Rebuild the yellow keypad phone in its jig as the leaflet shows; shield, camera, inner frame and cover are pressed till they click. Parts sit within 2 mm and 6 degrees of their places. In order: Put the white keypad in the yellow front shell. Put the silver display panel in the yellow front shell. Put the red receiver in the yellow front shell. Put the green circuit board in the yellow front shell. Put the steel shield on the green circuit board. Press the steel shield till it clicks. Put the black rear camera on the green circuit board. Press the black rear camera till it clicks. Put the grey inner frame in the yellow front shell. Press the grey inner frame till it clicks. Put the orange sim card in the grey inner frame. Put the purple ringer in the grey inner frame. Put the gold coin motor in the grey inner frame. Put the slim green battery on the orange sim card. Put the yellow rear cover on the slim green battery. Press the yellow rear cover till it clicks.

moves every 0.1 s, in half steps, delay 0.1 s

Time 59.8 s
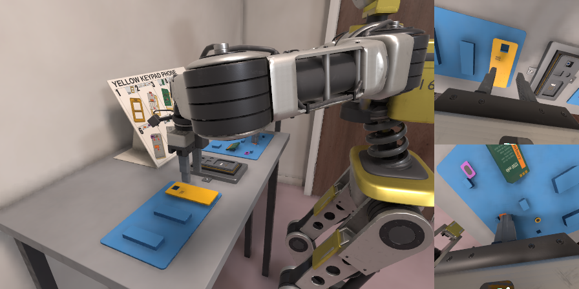C523 R537590467500600500429500570000e580523525 L483578380500600501543499590047e509512311

R509506528500494500500 L473506437
R509506528500492500500 L483508461
R509506528501490498500 L494508482
R509506528501490498500
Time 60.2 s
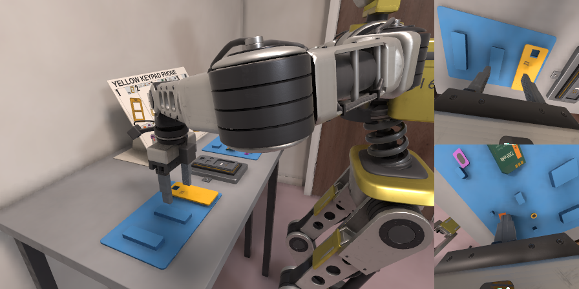C523 R539590471500600499426500567000e584522526 L478579369500600501544499590066e513512306

R507504526500490500500
R509506528500490500500 L499500502
R509506528500488500500
R507506529503488500500
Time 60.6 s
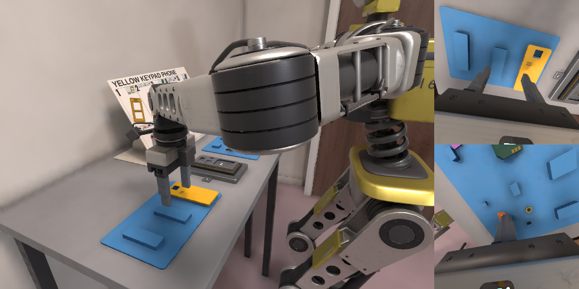C523 R540590477500600499420500560000e590520529 L478580368500600501543500590066e513512306

R507506529503490500500
R509504528501490498500
R509504528500488500500
R507504526500488500500
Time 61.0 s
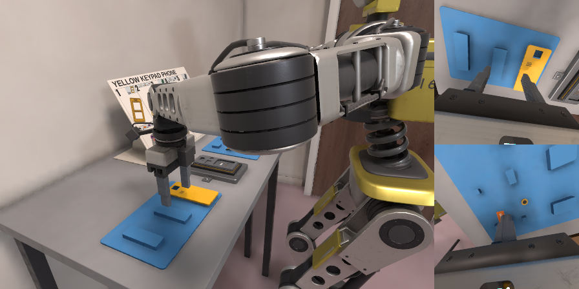C523 R542590483500600500416500554000e595519530 L478580368500600500543500590066e513512306

R507506526500490500500
R507504526500490500500
R506506525500490500500
R507504526501490498500
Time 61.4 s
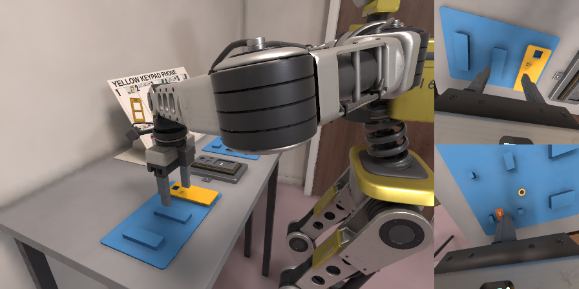C523 R543590488500600499412500547000e600518531 L478580368500600500543500590066e513512306

R509504528503492500500
R507504526502492501500
R505504522500494500500
R503504515
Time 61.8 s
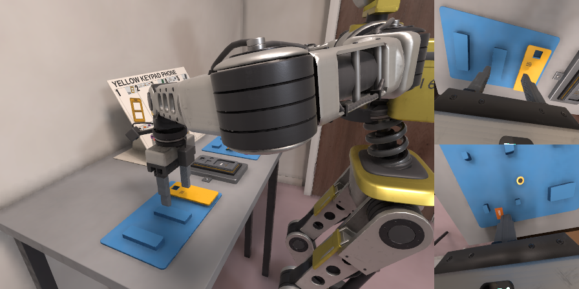C523 R545590492500600500409500542000e603517531 L478580368500600500543500590066e513512306

hold
R500502503
R500494503499500502500
R502482501492500504500
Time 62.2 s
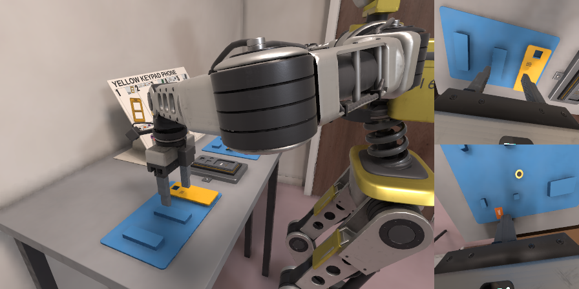C523 R545590494500600499409500541000e605516531 L478580368500600500543500590066e513512306

R503478500484502507500
R507482503478502511528
R509488508478502511500
R509492508482502509500
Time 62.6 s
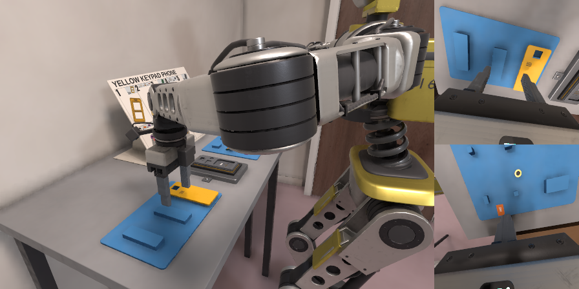C523 R546586495495599489409500541000e612515532 L478580368500600500543500590066e513512306

R505496504488502506500
hold
hold
hold
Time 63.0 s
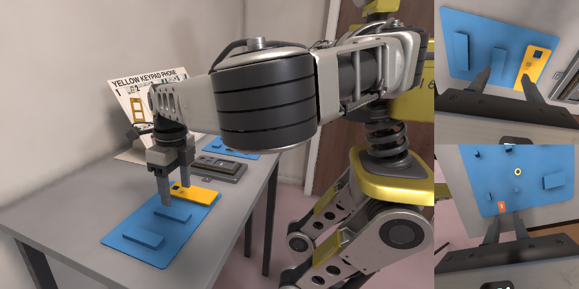C523 R547585496490598480410500543028e618514531 L478580368500600500543500590066e513512306

hold
hold
R499498494509502495500
R499496489518504491503
R498496483524506489500
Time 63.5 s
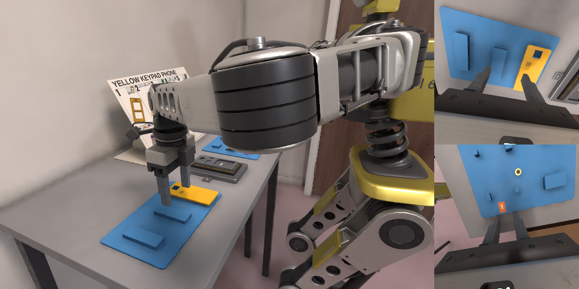C523 R547585495493599485410500543029e617514532 L478580368500600500543500590066e513512306

R498498483526506487500
R498498480518504491500
R496498479508502496500
R497500485504502498500
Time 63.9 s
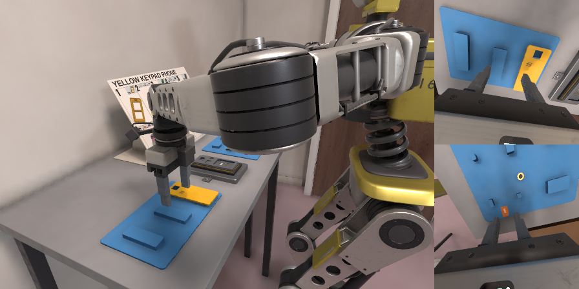C523 R547584491500600499412500547031e605516532 L478580368500600500543500590066e513512306

hold
hold
R502500501
hold
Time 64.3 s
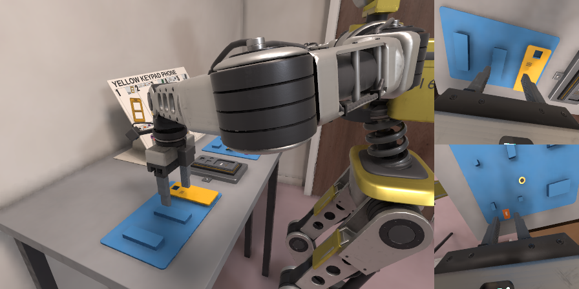C523 R546584490500600500412500547031e604516531 L478580368500600500543500590066e513512306

hold
R493506487500500500481
R487514474500500500469e468502498
R486522473
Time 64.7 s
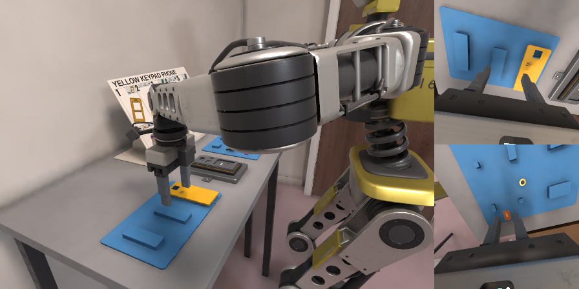C523 R546585488500600500412500547011e603516531 L478580368500600500543500590066e513512306

R488524480
R494522488
R499518494
hold
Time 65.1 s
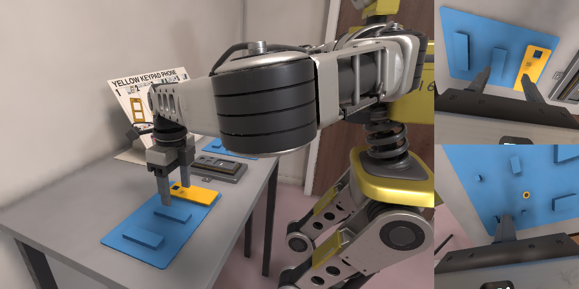C523 R544590484500600500412500547000e597518530 L478580368500600500543500590066e513513306

R502506501
R504506508
R509506515
R511506522
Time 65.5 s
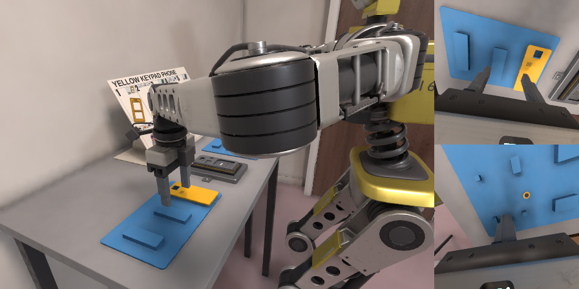C523 R544590485500600500412500547000e598518531 L478580368500600501543499590066e513513306

R511506519
R507506513501500498500
R505504509
R507492511497500500500
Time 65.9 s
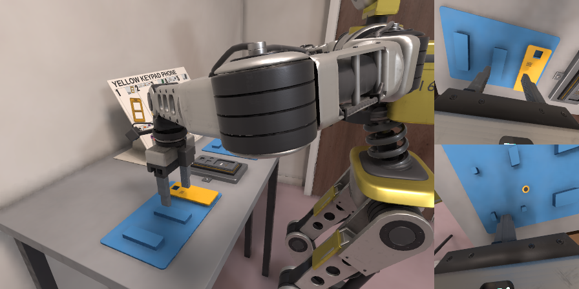C523 R545590487500600499412500547000e600518531 L478580368500600501543499590066e513513306

R507480513491500505500
R509476520482500509500
R514484527477500512528
R513490528478500511500
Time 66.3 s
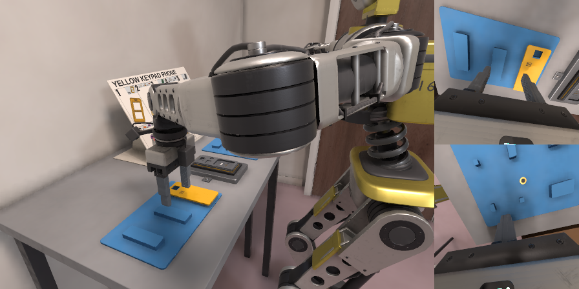C523 R547586491495599491412500547000e608516532 L478580368500600500543500590066e513513306

R511492524484500510500
R507494513
R503498505497500500500
hold
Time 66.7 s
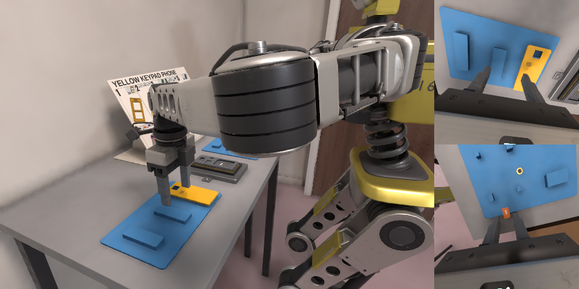C523 R549585495490598481412500547028e620514531 L478580368500600500543500590066e513513306

R498500499500500500500
hold
R500500500
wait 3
R500514500500500500494
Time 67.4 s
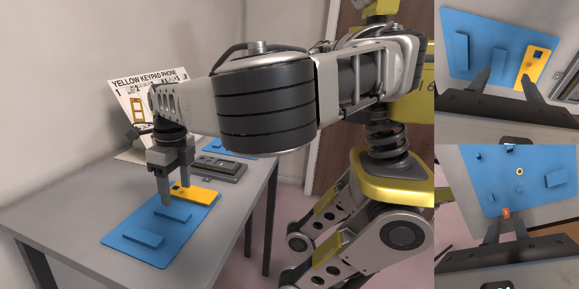C523 R549585495490598481412500547028e619514531 L478580368500600500543500590066e513513306

R500526500
R501526498
R500518497
R500510497
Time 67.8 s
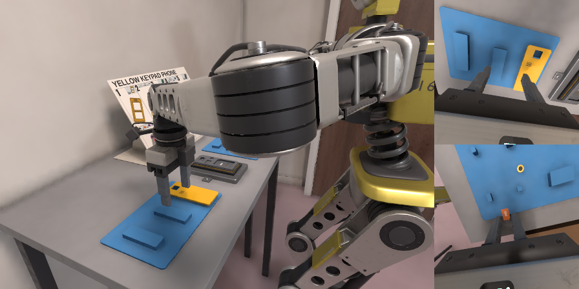C523 R549589495490598481412500547022e619515531 L478580368500600500543500590066e513513306

hold
hold
R500500500500500500490
hold
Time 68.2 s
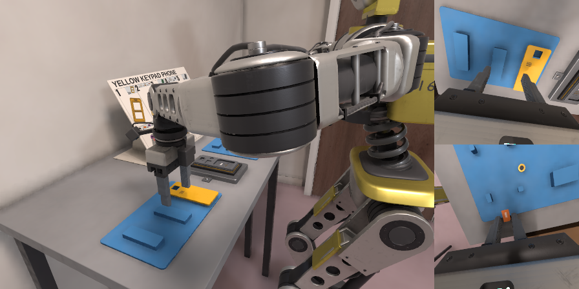C523 R549590494490598481412500547021e618515531 L478580368500600500543500590066e513513306

hold
hold
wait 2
R500476500
R497452495
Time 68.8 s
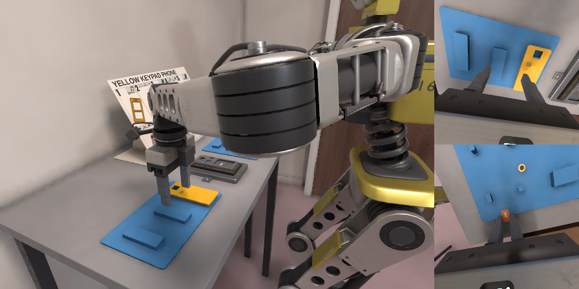C523 R549590494490598481412500547014e619515531 L478580368500600500543500590066e513513306

R486436473
R471436446501500498500
R460458419503498497500
R451482404e390506496
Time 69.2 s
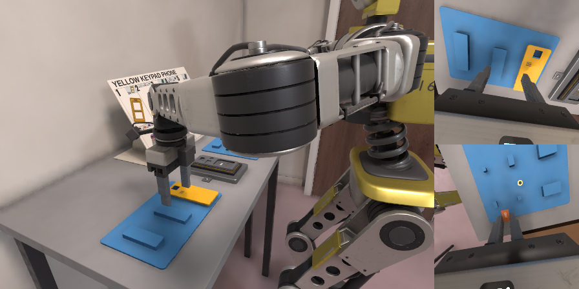C523 R545577487490598482412500547014e609514532 L478580368500600500543500590066e513513306

R448496399504498498500e376508485
R448500399504498498500e370508470
R450502396504498498500e372510458
R451500399504498498500e379508449
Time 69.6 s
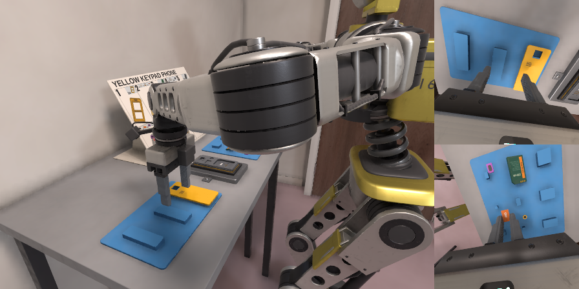C523 R534576465492598484411500545014e582516526 L478580368500600500543500590066e513512306

R451498399503498500500e386506437
R448500399503498500500e394504428
R448500399504498498500
R449500397504498498500
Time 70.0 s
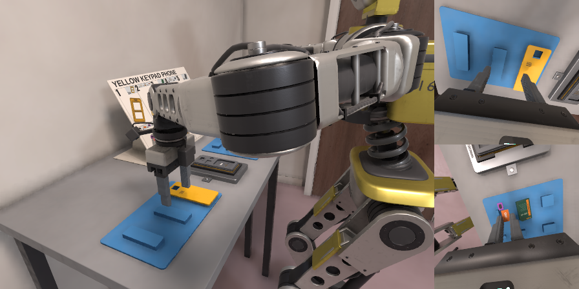C523 R523576444494599487410500544014e558517511 L478580368500600500543500590066e513513306

R449500397503498500500
R449502400503498500500
R455512412
R465522428
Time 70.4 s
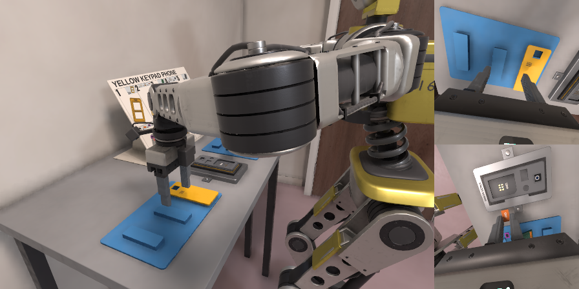C523 R512576422496599490410500543014e544518491 L478580368500600500543500590066e513513306

R480530458500500500500
R491530485
R497520500
hold
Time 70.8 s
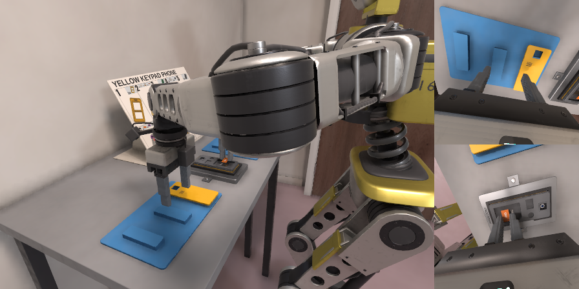C523 R508582415496599491410501543014e541521485 L478580368500600500543500590066e513513306

hold
R500500500
R500502500
R500508500
R501512498
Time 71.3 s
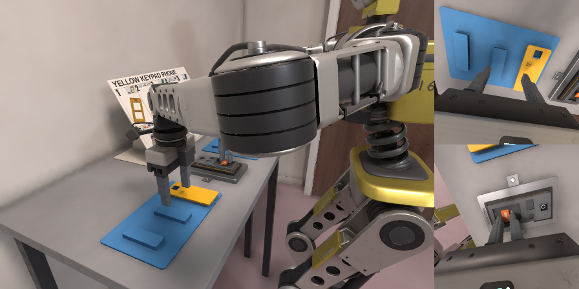C523 R508583415496599490410500543014e541521485 L478580368500600500543500590066e513513306

R501510498
hold
hold
hold
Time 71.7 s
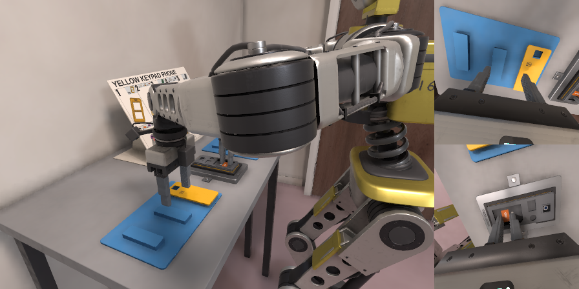C523 R508584415496599490410500543014e542522484 L478580368500600500543500590066e513513306

hold
R497500500
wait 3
R500500500500500500506
hold
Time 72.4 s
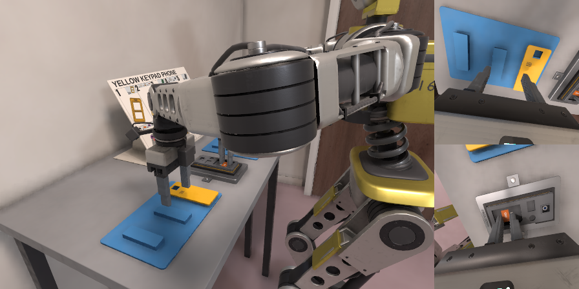C523 R508584415496599490410500543021e541522484 L478580368500600500543500590066e513513306

hold
hold
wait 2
R505484509500494500500
R514470521502482501500
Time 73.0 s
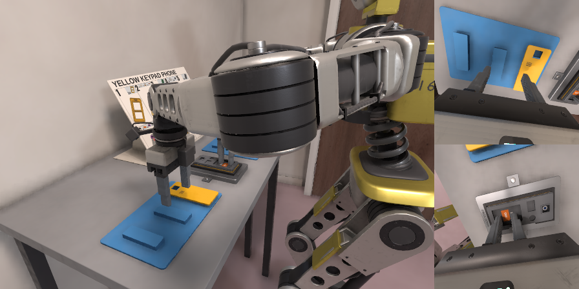C523 R508583415496599490409500542020e542522485 L478580368500600500543500590066e513513306

R522472536503458500500
R530486545504434498500
R530494549506422499500
R529498547506418499500
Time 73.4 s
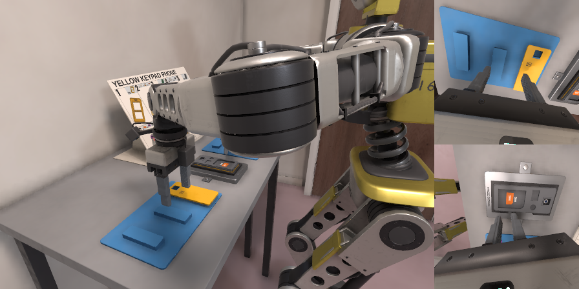C523 R514579424499600492400500501020e545518493 L478580368500600500543500590066e513513306

R526500544506418499500
R526500544504420501505
R526502544506420502500
R528504545506420502508
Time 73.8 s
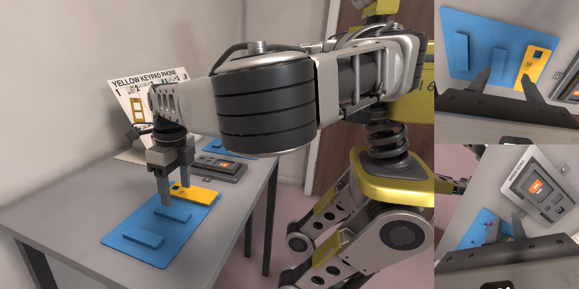C523 R519579433502600497417500444025e549516500 L478580368500600500543500590066e513513306

R528506548505420504500
R527508550503426503500
R520516536503450503500
R511522519502476501500
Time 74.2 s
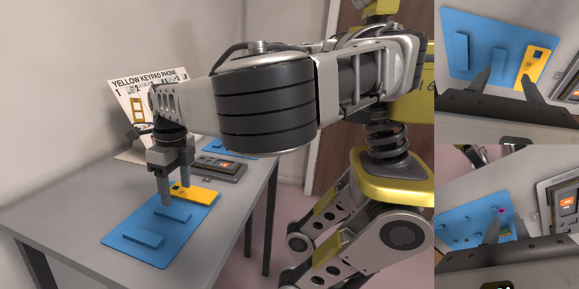C523 R525581443500600500454500411030e555515507 L478580368500600500543500590066e513513306

R505516507500492500500
R503506503
hold
R500500500
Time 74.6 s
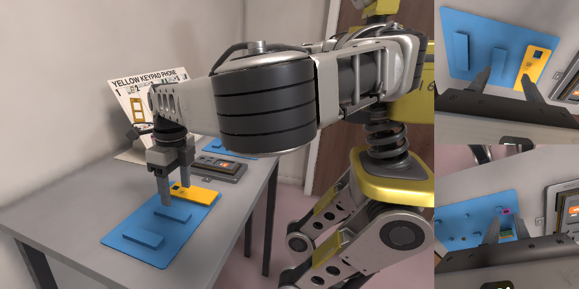C523 R526583444500600500457500410030e556516508 L478580368500600500543500590066e513513306

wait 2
R500516500500500500497
R501532498500502500500
R501532498
R501522498
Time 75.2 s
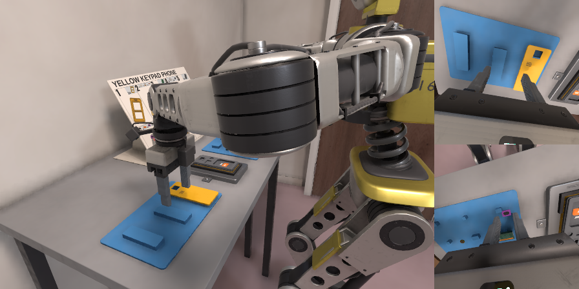C523 R526588444500600500456500410027e556519508 L478580368500600500543500590066e513513306

R500512500
hold
hold
R500500500500500500473
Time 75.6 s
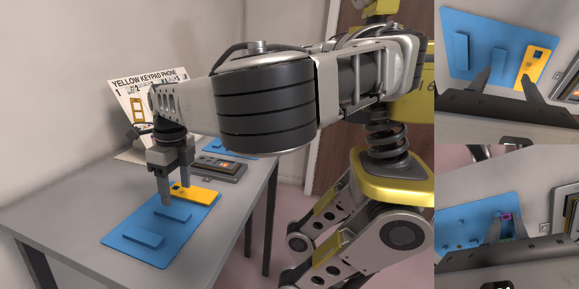C523 R526590444500600500456500410027e556519508 L478580368500600500543500590066e513513306

hold
hold
hold
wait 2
R500476500
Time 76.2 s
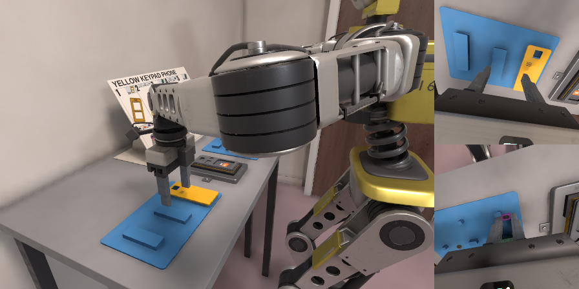C523 R526590444500600500456500410019e556519508 L478580368500600500543500590066e513513306

R495452496
R472442477e478464480
R447448455
R426466438
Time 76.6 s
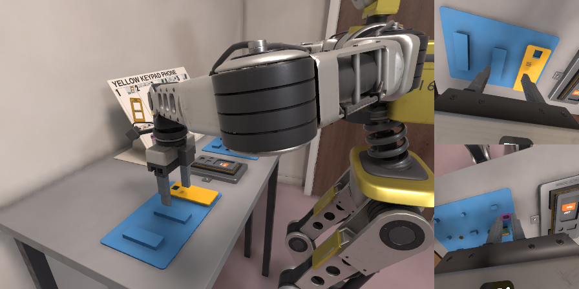C523 R520579439500600500456500410019e551513503 L478580368500600500543500590066e513512306

R417486431
R414496428
R416502430499498502500
R423508436
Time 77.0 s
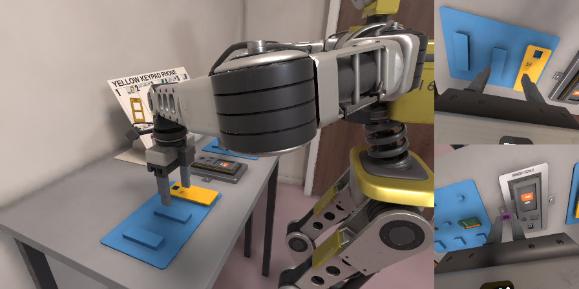C523 R502577424501600500457500410019e541514485 L478580368500600500543500590066e513513306

R437516447
R461524469
R483526489
R496518499
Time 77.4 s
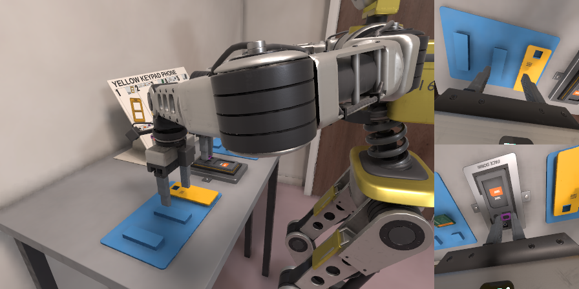C523 R493581417500600500457500410019e537516473 L478580368500600500543500590066e513513306

hold
hold
hold
R499504502
R500508500
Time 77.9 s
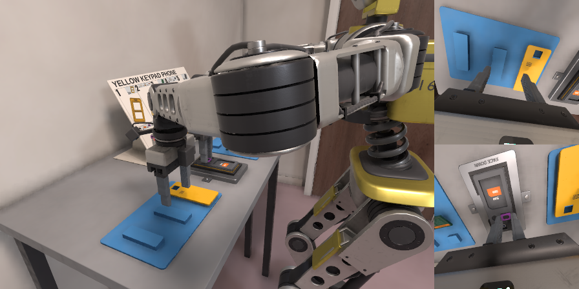C523 R493582417500600500457500410019e537517473 L478580368500600500543500590066e513513306

R500506500
hold
hold
R500500500500500500510
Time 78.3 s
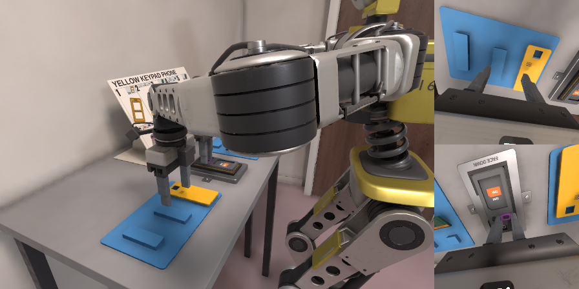C523 R493583417500600500457500410019e537517473 L478580368500600500543500590066e513513306

R500500500500500500506
hold
hold
hold
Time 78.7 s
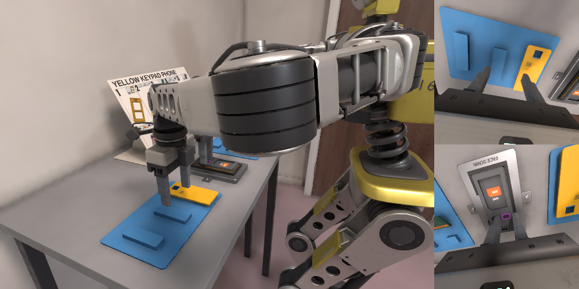C523 R493583417500600500457500410025e537517473 L478580368500600500543500590066e513513306

hold
R505480509
R512464523
R527466555500504500500
R546482583500508500497
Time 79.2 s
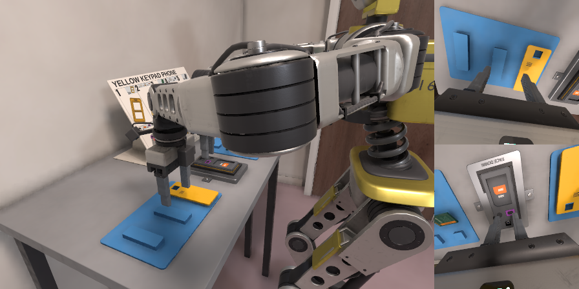C523 R495578420500600500457500410025e538515476 L478580368500600500543500590066e513513306

R555492601500512500500
R558498603501512498500
R555502604501512498500
R555502604501514498500
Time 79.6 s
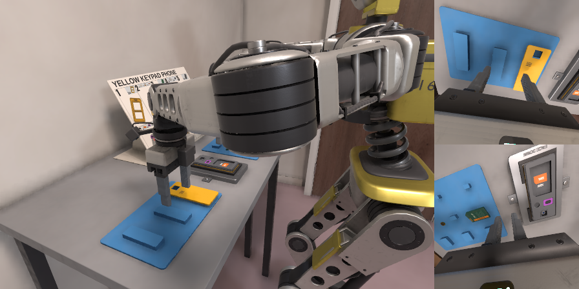C523 R507577441499600500450499414022e547513497 L478580368500600501543499590066e513513306

R557500605501514498500
R558500603501514498500
R557502602500512497500
R555506601500512497500
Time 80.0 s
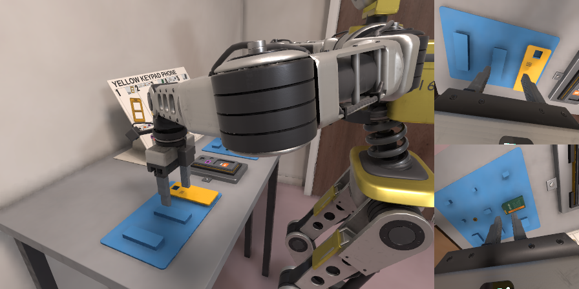C523 R519577463499600500441500419022e563512515 L478580368500600501543499590066e513513306

R550518591501510498500
R542532575500508500500
R523540544500506500500e542510518
R509538518e512510504
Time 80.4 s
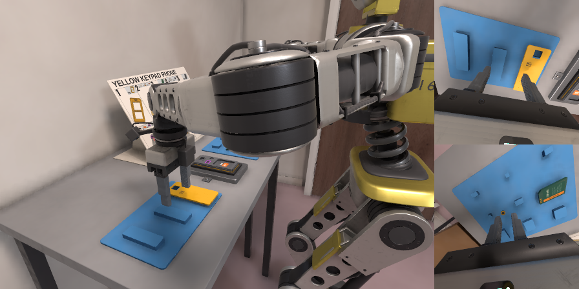C523 R529583481500600499436499424022e583514527 L478580368500600500543500590066e513513306

R500522503e497506497
R500508497e494498498
Re494496498
R500500500
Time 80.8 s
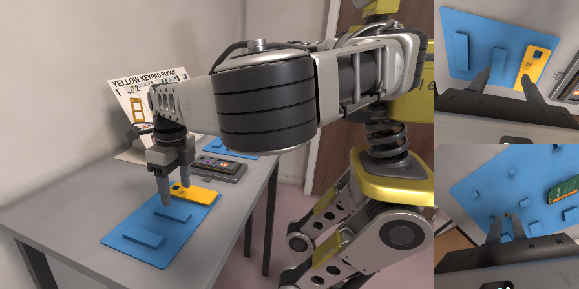C523 R529586481500600500435500424022e582514527 L478580368500600500543500590066e513513306

R500500500
R502510501
R501520498
R501520498
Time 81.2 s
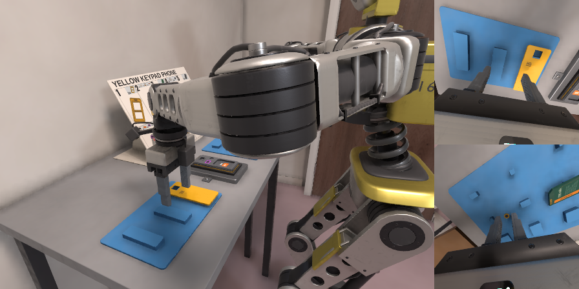C523 R529588481500600500435500424022e582515527 L478580368500600500543500590066e513513306

R500516500
hold
hold
hold
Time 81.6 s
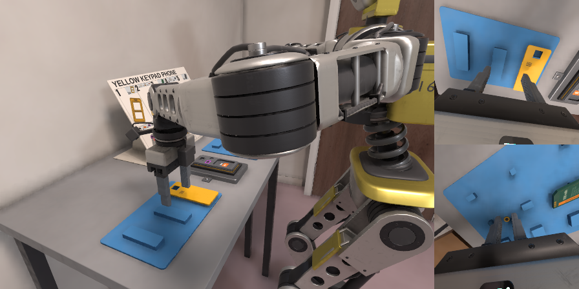C523 R529590481500600500435500424022e582516526 L478580368500600500543500590066e513513306

R500500500500500500478
hold
hold
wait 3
R500476500
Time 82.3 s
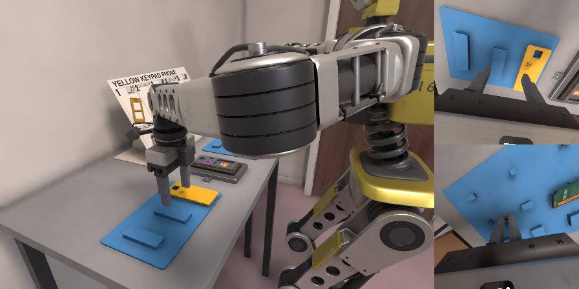C523 R529590481500600500435500424011e582516526 L478580368500600500543500590066e513513306

R497450495
R484436469500498500500
R469440439501494498500
R455462415501490498500
